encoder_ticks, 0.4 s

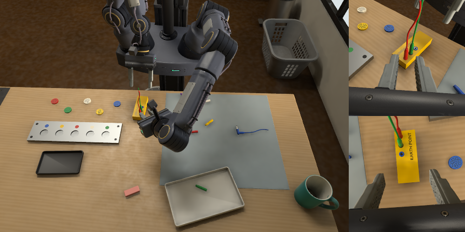R joints -78 31 -43 137 -62 15 96, 357 -59 99, 50 0 -86, 0 -100 0, 64. L joints -3 73 13 45 16 104 56, 503 -9 104, -69 -53 -50, -61 79 0, 23. Torso joints 476. Camera 1022 158 825, -58 -7 -81, -12 99 0
1163,2401,1561,3605,1343,2218,3138,64,2011,2878,2195,2556,2228,3229,2688,23,476

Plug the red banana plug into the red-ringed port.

1149,2280,1618,3609,1419,2355,3060,64,2003,2862,2200,2526,2237,3269,2713,45,476
